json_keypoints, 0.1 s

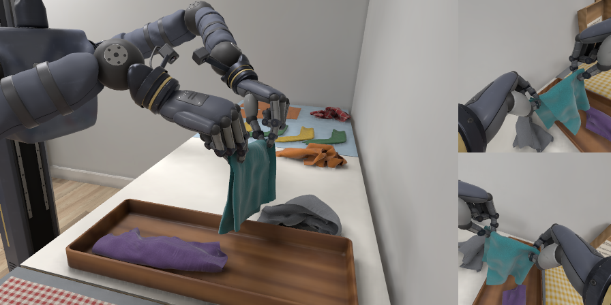R 686 -149 210, 30 31 -90, 95 0 32, 0, tips 16 40 123, 16 55 124, 6 45 63, -10 43 56, -22 42 51. L 697 -27 203, 24 -36 -90, -93 19 -32, 0, tips 15 -39 123, 17 -55 124, 7 -45 63, -10 -43 56, -22 -42 51. Base. Camera 888 -613 401, -39 86 -34, 90 43 4
{"right": {"points": [650.0, -186.6, 317.6, 676.6, -149.0, 206.4, 695.5, -148.9, 212.7], "thumb": [16.1, 39.7, 122.7], "index": [16.4, 54.9, 123.9], "middle": [6.4, 45.1, 63.1], "ring": [-10.0, 43.4, 55.7], "little": [-22.2, 42.0, 51.2]}, "left": {"points": [668.3, 16.8, 311.4, 687.8, -24.8, 200.1, 706.4, -28.5, 206.6], "thumb": [14.5, -39.4, 123.1], "index": [16.8, -55.1, 124.1], "middle": [6.9, -45.2, 62.7], "ring": [-9.8, -42.9, 55.8], "little": [-21.7, -41.7, 51.1]}, "base": [0.0, 0.0, 0.000]}

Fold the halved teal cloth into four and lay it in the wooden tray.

{"right": {"points": [682.6, -204.3, 313.7, 711.8, -164.3, 203.9, 730.4, -162.7, 211.2], "thumb": [16.6, 50.9, 118.4], "index": [19.2, 42.9, 118.9], "middle": [6.4, 44.7, 63.5], "ring": [-10.2, 42.8, 56.3], "little": [-21.9, 41.9, 51.2]}, "left": {"points": [685.8, 1.4, 308.4, 713.7, -39.5, 198.7, 732.1, -42.1, 206.1], "thumb": [16.4, -52.6, 118.2], "index": [18.7, -42.6, 118.9], "middle": [6.9, -45.0, 63.4], "ring": [-9.9, -43.1, 55.4], "little": [-21.4, -41.7, 51.2]}}
